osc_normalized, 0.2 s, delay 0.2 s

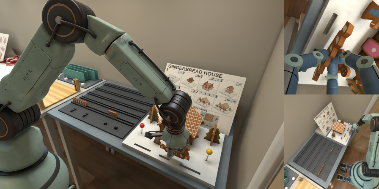R 192 -503 85, 30 -3 -95, 94 -13 30, 3, tips 0 -13 146, 5 5 143, -6 5 143. Base. Camera -267 -554 573, 81 33 -49, 39 -92 1

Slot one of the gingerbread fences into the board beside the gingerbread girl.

[-0.023, -0.100, -0.022, 0.000, 0.000, 0.000, 1.00, 0.000, 0.000, 0.000, 0.000, 0.000, 0.000, 0.000, 0.000, 0.000, 0.000, 0.000, 0.000]
